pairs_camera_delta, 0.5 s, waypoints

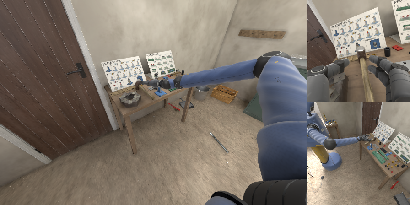R -77 -183 953, -67 -18 72, 74 -7 67, 54, tips 0 -38 176, 15 39 178, -15 38 178. Base. Head -14 38. Camera 1381, 0 -78 -62

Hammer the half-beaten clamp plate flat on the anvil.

position x=-7 y=+24 z=+55 rotation rx=+0.2 ry=+0.1 rz=+0.2 grip=-12 thumb thumb_x=+0 thumb_y=+7 thumb_z=+0 index index_x=+0 index_y=-8 index_z=-1 middle middle_x=+0 middle_y=-8 middle_z=-1 | base forward=+0 left=+0 turn_left=+0.0
